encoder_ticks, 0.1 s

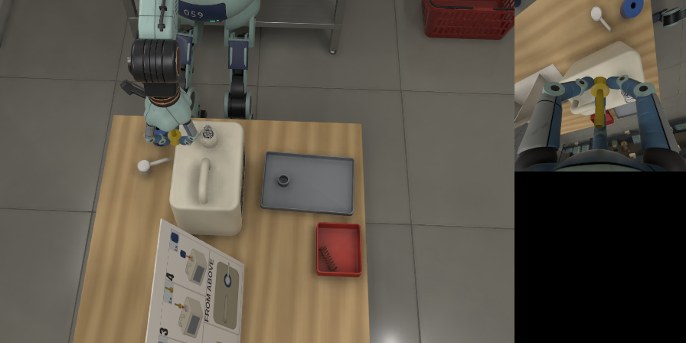R joints -6 34 60 -2 76 -123, 593 61 241, 0 -1 -100, -64 77 -1, 23, tips 0 -19 146, 17 10 146, -17 10 146. Torso joints 231. Camera 1185 313 1310, -44 -6 -89, -12 99 -1
1978,2435,2735,2031,2912,645,23,0,-19,146,17,10,146,-17,10,146,231

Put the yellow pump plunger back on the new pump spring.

1934,2396,2787,2024,2906,640,8,0,-11,143,7,4,141,-7,4,141,231
